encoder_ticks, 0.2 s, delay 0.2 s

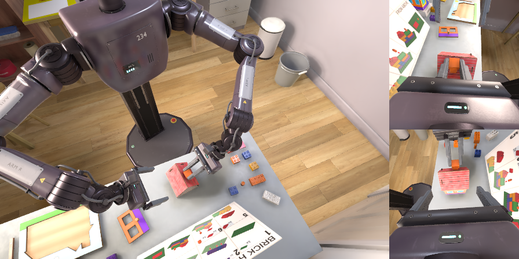R joints 74 71 -83 105 -52 26 -133, 483 -187 160, 10 70 -71, 99 -15 0, 110. L joints 73 30 -91 82 -38 30 48, 510 -69 124, -13 -83 -54, -99 15 0, 25. Torso joints 675. Base. Camera 707 -181 851, -40 29 -87, 61 79 -1
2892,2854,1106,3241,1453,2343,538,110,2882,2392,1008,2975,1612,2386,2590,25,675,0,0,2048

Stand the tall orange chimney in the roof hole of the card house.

2892,2853,1106,3240,1453,2344,538,110,2882,2390,1007,2973,1612,2386,2590,50,675,0,0,2048
